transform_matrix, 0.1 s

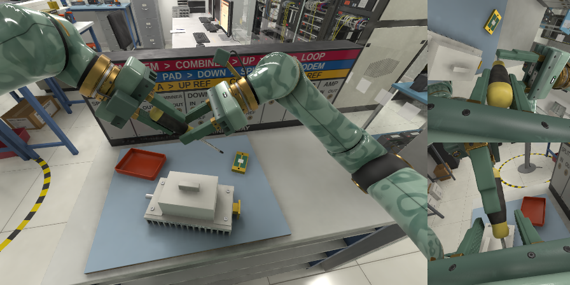R 452 14 256, -5 88 -47, 100 5 -1, 52. L 450 37 276, 2 -70 -71, 4 -71 71, 29. Base. Head -7 44. Camera 162 -10 492, 71 -9 -70, -12 -99 0
right matrix: -0.021 0.998 -0.051 0.452 0.470 0.055 0.881 0.014 0.882 -0.005 -0.471 0.256; gripper: 0.052
left matrix: 0.999 0.036 0.023 0.450 0.042 -0.708 -0.705 0.037 -0.009 0.705 -0.709 0.276; gripper: 0.029
base: 0.000 0.000 0.000
head: -0.124 0.770

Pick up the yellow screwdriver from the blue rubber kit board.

right matrix: -0.021 0.998 -0.051 0.453 0.470 0.055 0.881 -0.005 0.882 -0.005 -0.471 0.265
left matrix: 0.999 0.036 0.024 0.450 0.043 -0.707 -0.706 0.037 -0.009 0.706 -0.708 0.277; gripper: 0.000
